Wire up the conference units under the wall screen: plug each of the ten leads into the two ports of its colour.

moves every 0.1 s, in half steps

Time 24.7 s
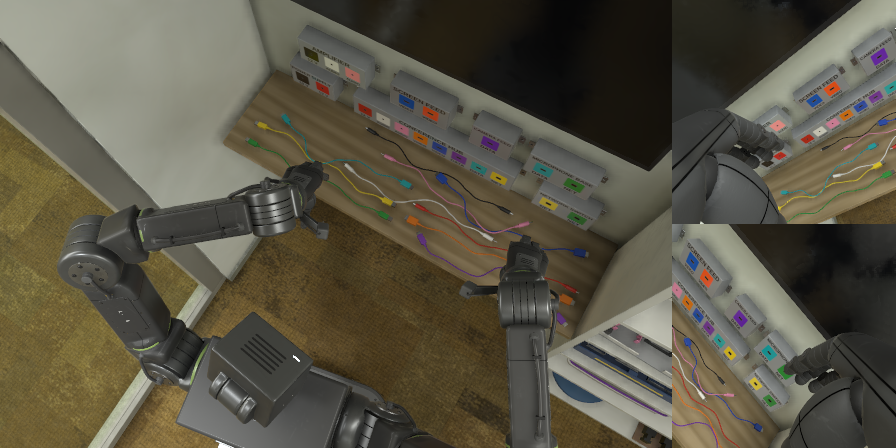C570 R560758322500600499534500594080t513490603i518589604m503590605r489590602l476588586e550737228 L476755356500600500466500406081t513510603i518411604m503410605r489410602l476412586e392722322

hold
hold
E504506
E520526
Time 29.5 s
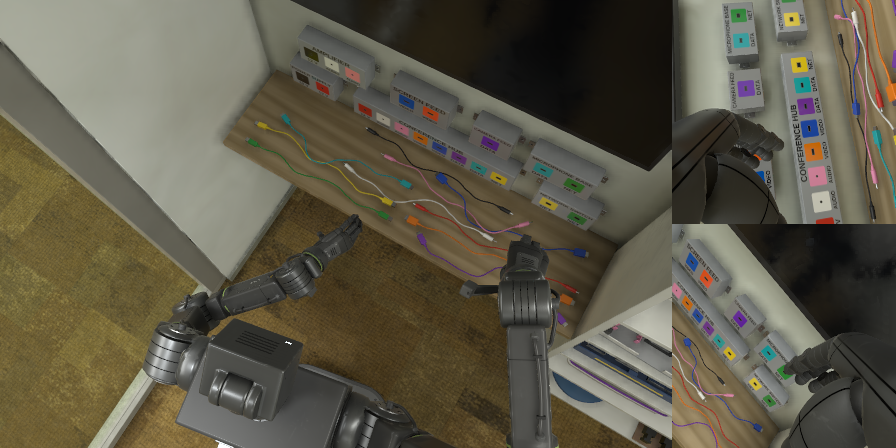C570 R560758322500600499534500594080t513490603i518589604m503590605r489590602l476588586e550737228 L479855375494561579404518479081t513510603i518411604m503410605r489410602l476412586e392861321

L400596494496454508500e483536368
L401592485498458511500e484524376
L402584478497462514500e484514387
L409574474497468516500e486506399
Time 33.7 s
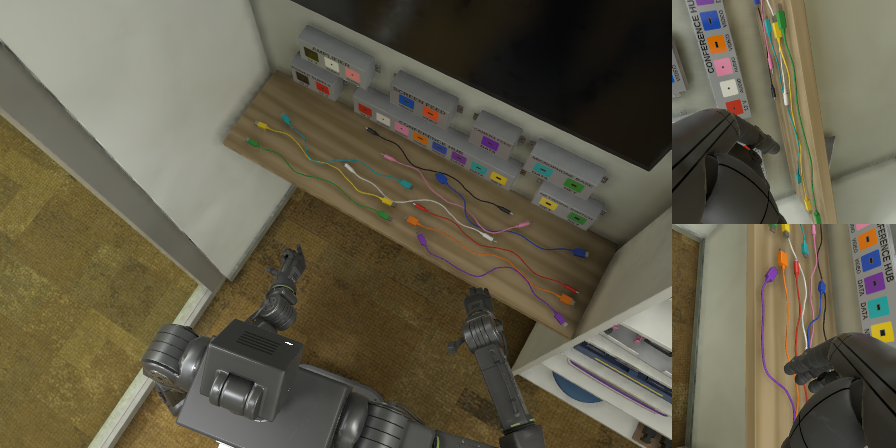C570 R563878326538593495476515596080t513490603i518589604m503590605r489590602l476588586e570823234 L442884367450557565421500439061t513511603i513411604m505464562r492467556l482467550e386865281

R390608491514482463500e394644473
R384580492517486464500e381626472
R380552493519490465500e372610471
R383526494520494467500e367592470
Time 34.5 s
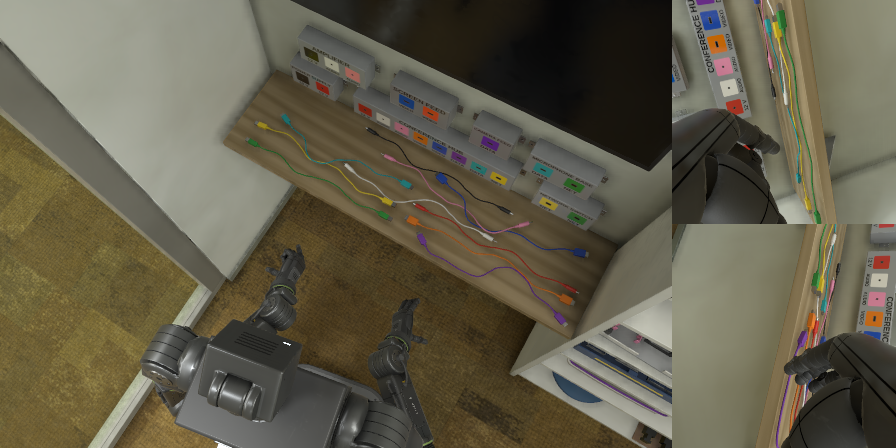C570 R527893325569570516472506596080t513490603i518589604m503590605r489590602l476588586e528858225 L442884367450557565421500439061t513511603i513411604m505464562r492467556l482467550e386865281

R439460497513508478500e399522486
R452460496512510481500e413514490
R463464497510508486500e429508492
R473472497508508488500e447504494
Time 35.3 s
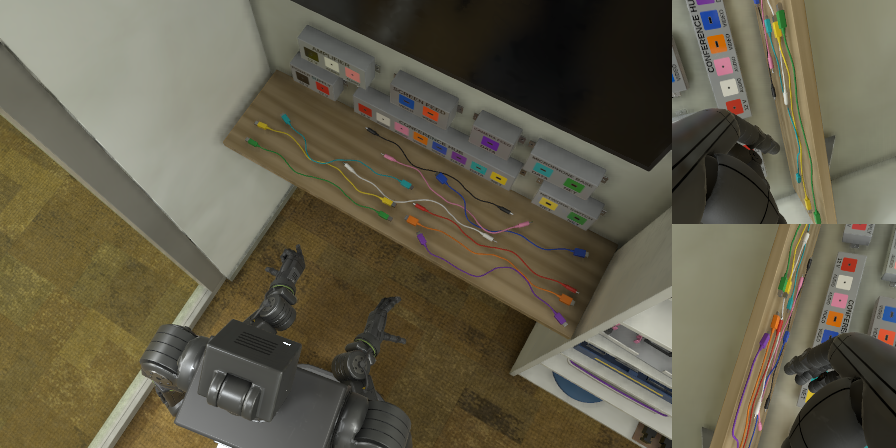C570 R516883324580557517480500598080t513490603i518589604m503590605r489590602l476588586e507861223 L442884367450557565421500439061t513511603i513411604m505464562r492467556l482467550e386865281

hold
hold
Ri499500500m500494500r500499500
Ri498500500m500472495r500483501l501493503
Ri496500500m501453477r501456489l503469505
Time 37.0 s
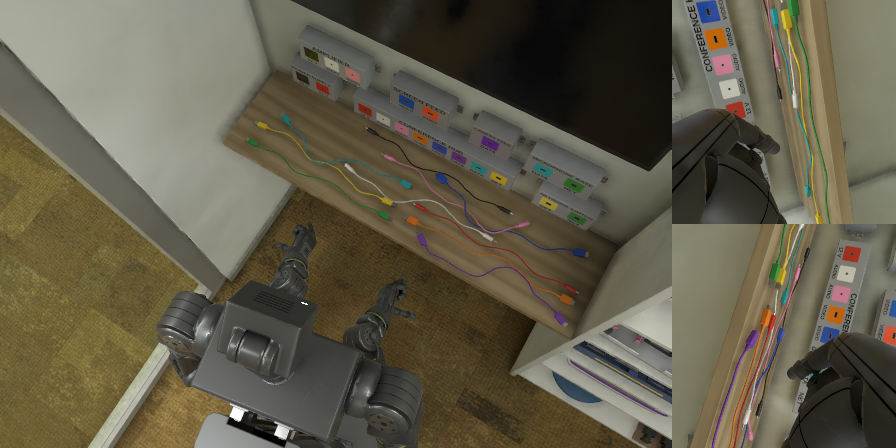C570 R524883342580557516481500598060t513489603i513588604m505537562r492533556l482533550e513861239 L451884386451557565420500440061t513511603i513411604m505464562r492467556l482467550e392865298

B559499495
B558499495
B554499495
B547499496
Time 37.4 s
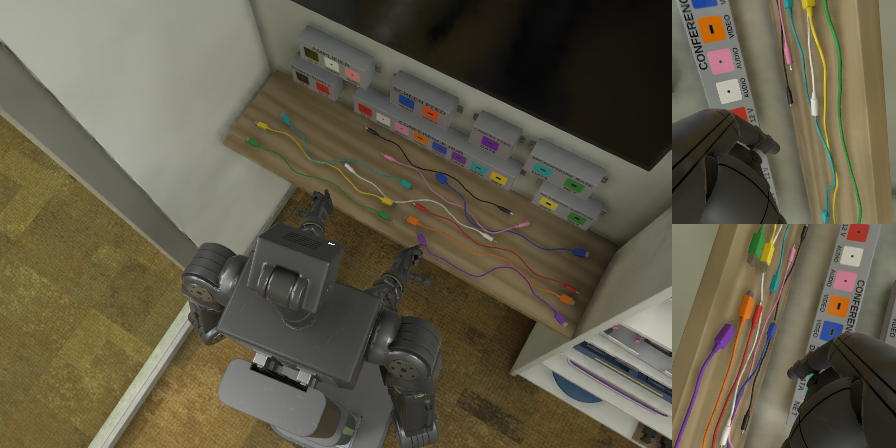C570 R534883364581557514482500598060t513489603i513588604m505537562r492534556l482533550e522861260 L461884409452557566419500441061t513511603i513411604m505464562r492467556l482467550e402865322

B538500497
B526500498
B514500499
hold
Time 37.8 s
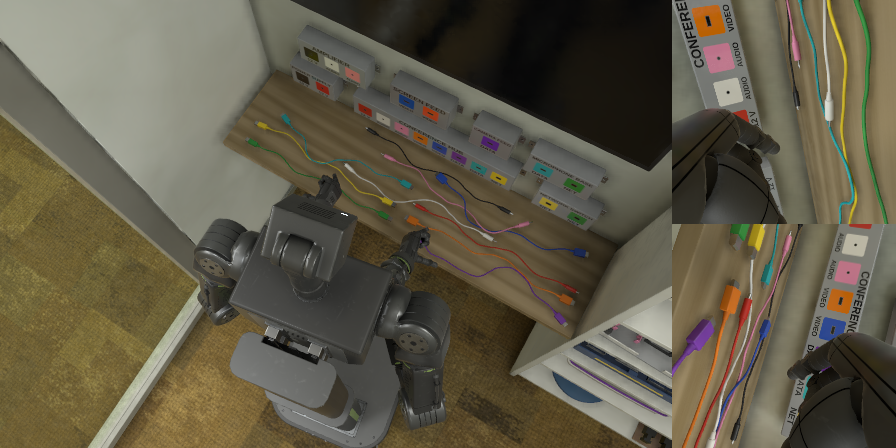C570 R538883373581557514483500598060t513489603i513588604m505537562r492534556l482533550e526861271 L466884418452557566419500441061t513511603i513411604m505464562r492467556l482467550e406865333

hold
hold
L501500502
hold
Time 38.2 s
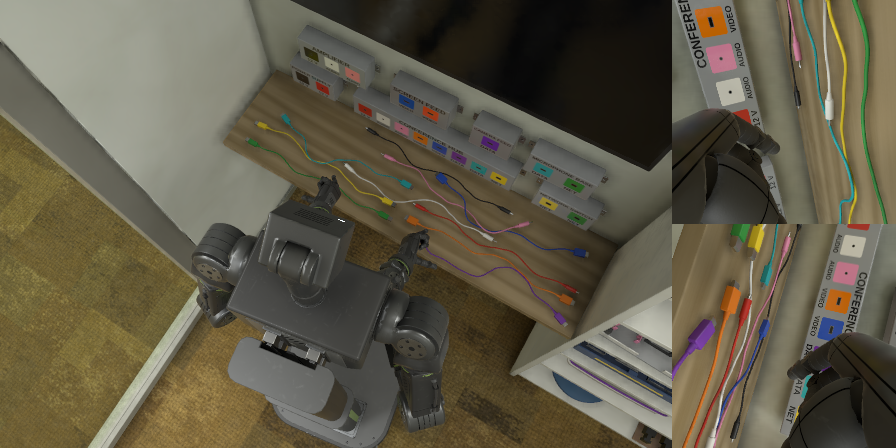C570 R538883372581557514482500598060t513489603i513588604m505537562r492534556l482533550e526861271 L465884417452557566419500441061t513511603i513411604m505464562r492467556l482467550e407865333

hold
hold
hold
R502500499i500499500 L499500498
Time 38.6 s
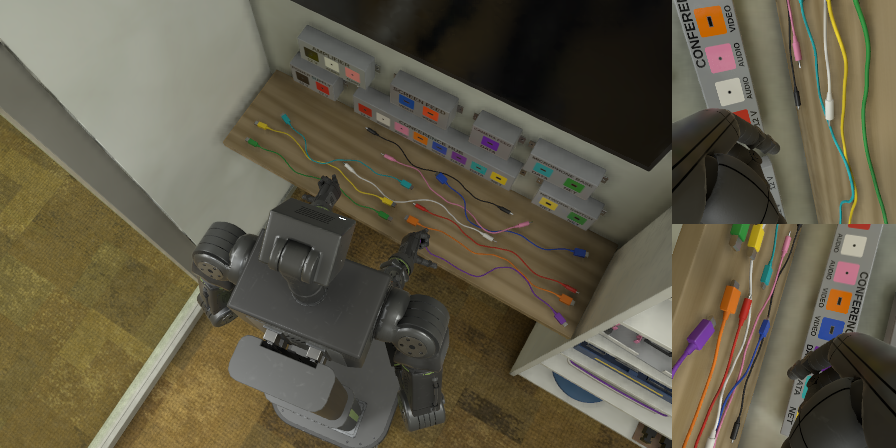C570 R538883372581557514483500598060t513489603i513588604m505537562r492534556l482533550e526861271 L465884418452557566419500441061t513511603i513411604m505464562r492467556l482467550e407865333

R512504504501506502500t500506501i500494501 L504508505t500494501i500505501
R526512511500514504500t500511501i500489501 L510520515499498498500t500489501i500511501
R551522520500526506500t500512501i500490500 L522538528t500488501i500513501e513508538
R573532531499534509500t500513500e508522557 L528550538497496497500t500487500i500513500e520510554
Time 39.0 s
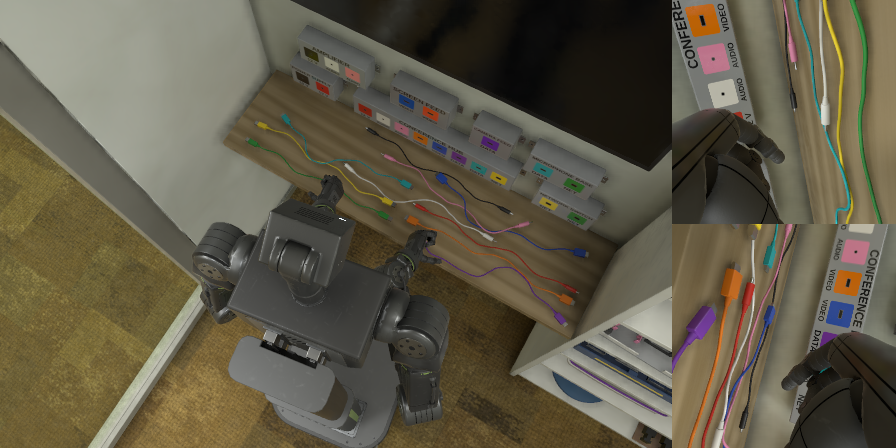C570 R544885374580559506492500600042t513501605i513574606m505537562r492534556l482533550e525862274 L468888420452558566420501440043t513499605i513424605m505464562r492467556l482467550e408866335

R589538537500542511500t500512500i500493499e521524573 L535556548497496497500t500488500i500513500e526508565
R596540541500546511500t500512500i500490500e520522582 L540554555495496498500t500487500i500513500e534506573
R601540541501548508500t500512500i500489500 L545542564497496497500t500487500i500512500e539504581
R605540540500546506500t500510500i500488500 L547530569497496497500t500490500i500507500e541498591
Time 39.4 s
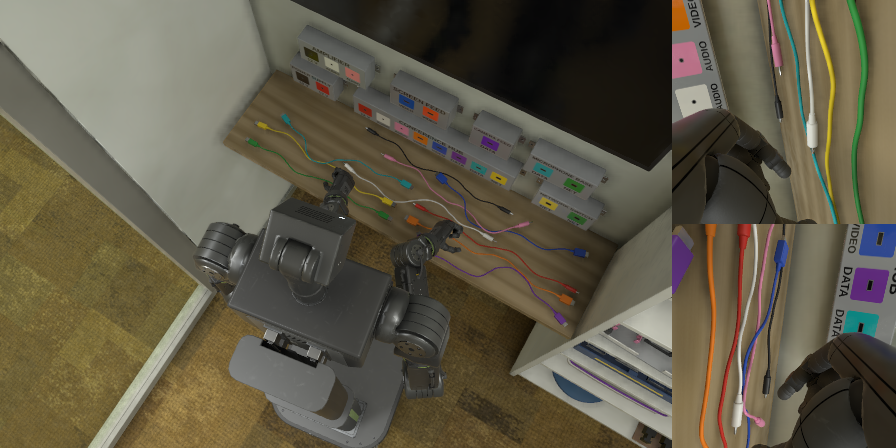C570 R560893380576564485520500598022t513515605i513563606m505537562r492534556l482533550e528866288 L475897431450560563422500438020t513484605i513439605m505464562r492467556l482467550e414867348

R608538538500546500500t500508500i500494500 L549518573497496497500t500492500i500505500e546494592
R608534536499544498500t500502500i500495500 L546512570497496497500t500498500i500504500e543488590
R590528530498536496500t500503500 L539508558497496497500t500501500i500501500e537488569
R565520521498526496500t500503499i500493499 L525504541t500495499i500506499r500499499l500500499e528490547
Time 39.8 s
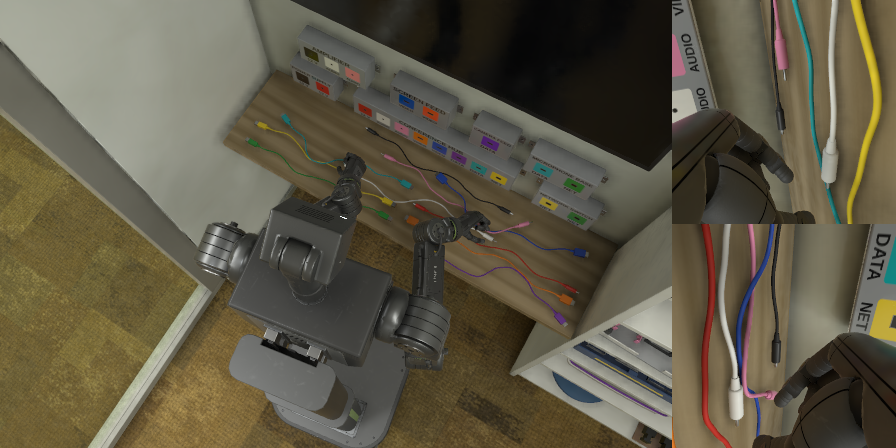C570 R578899386570563466543501590014t513520605i513557606m505537562r492534556l482533550e530868304 L483900442449562560423500436015t513480605i513442605m505464562r492467556l482467550e421866363

R535510512t500502500i500499500 L515500520t500498500i500501500
R514502503 L505498507t500494499i500506499r500500499
Lt500501500i500499500r500500501l501500500
Ri499501500
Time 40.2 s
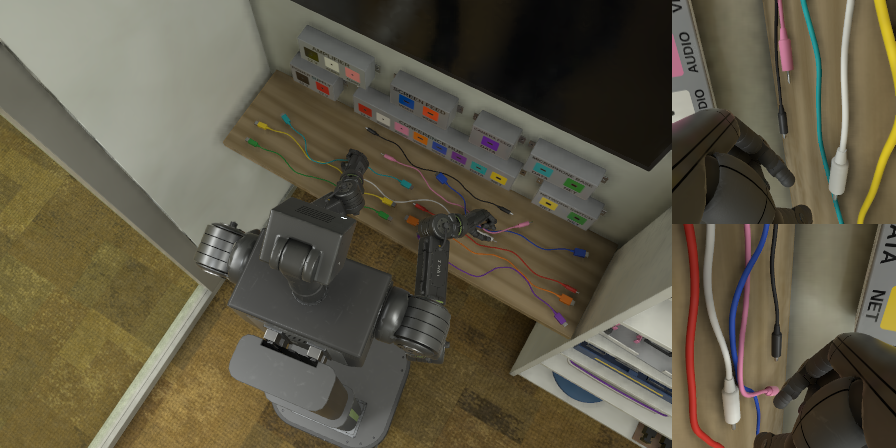C570 R581900387569562463547500588012t513522605i513556606m505537562r492534556l482533550e531868308 L484900444450562560423500436009t513476604i513446605m505464562r492466555l482467550e423865366

Li499497501
R500500500500502500500 L499502498
R497510499500508500500 L501512493500496500500
R496522495500514500500 L501524487500494500500
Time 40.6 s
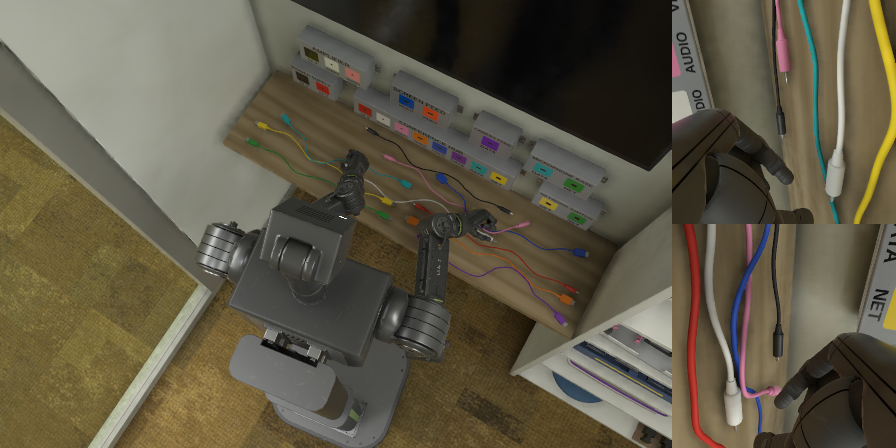C570 R581901387568562462549500587012t513522605i512556606m505537562r492534556l482533550e531868308 L484901444449562559424500435012t513478604i513443606m505464562r492466556l482467550e424865365

R493534494500516500500 L502534484500492500500
R494538496500514500500 L501538487r500500499
R497532497 L501534491499496498500
R497524499 L500526496
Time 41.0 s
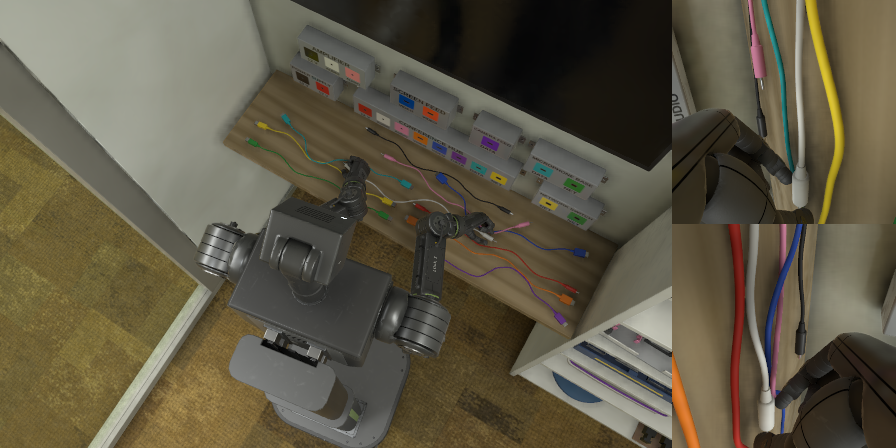C570 R580907386565562457555500583012t513522605i512557606m505537562r492534556l482533550e529868312 L484907442447562558426500432012t513478604i512443606m505464562r492466555l482467550e426866364

hold
L499504498500500500500
R499504498
Lt502500501
Lt503500501
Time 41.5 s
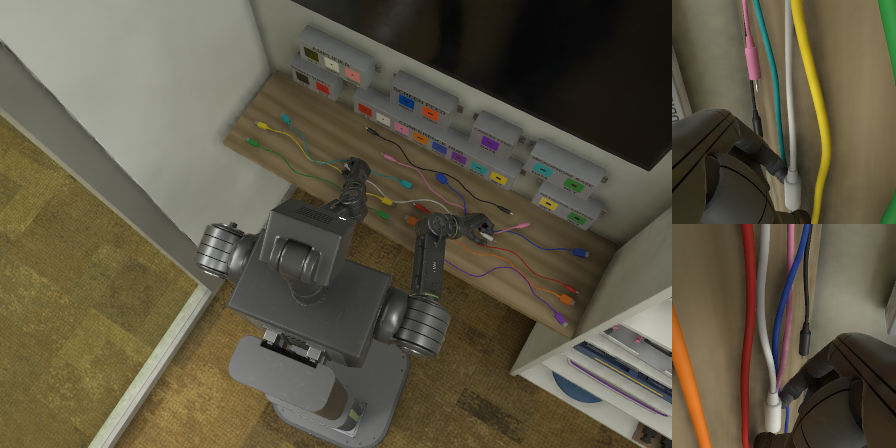C570 R580908386565562457555500583012t513522605i512557606m505537562r492534556l482533550e529868312 L485908442447562558426500432012t511478604i512443606m505464562r492466555l482467550e427866363

Ri501499500 Li500501499
L498504501
R499504498t500503500i501496500 Lt503496500i501505500
R499506498t500506500i501494500 Lt502494500
Ri501493500 L496504502500498500500t502493500
Rt499505500i501492500 Lt501494500i501507500
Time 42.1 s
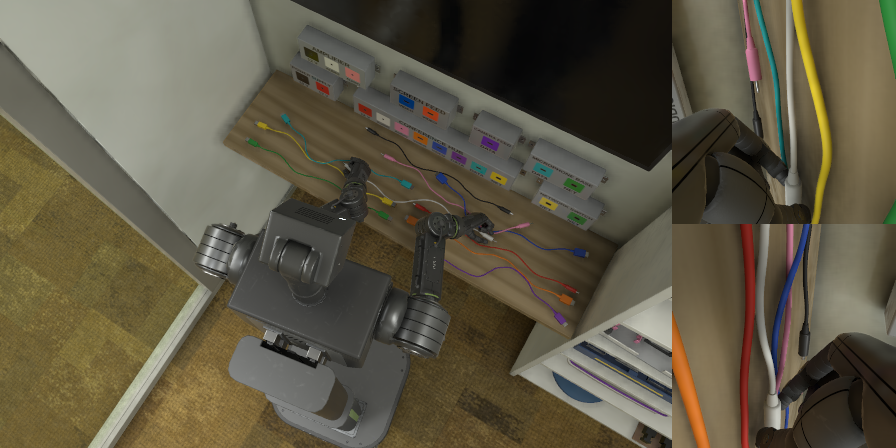C570 R580908387566562457555499583008t513525605i512556606m505537562r492534556l482533550e529868313 L485908442447562558426500432007t512475605i512446606m505464562r492466555l482467550e427866364

R498506496498498501500t499505500i501491499 Lt501494500
Rt500505500i502489499 Lt501494500i501507500
Rt500505500i501493499 Li501509499
Rt500505500i501493498 Lt501495498i502508497
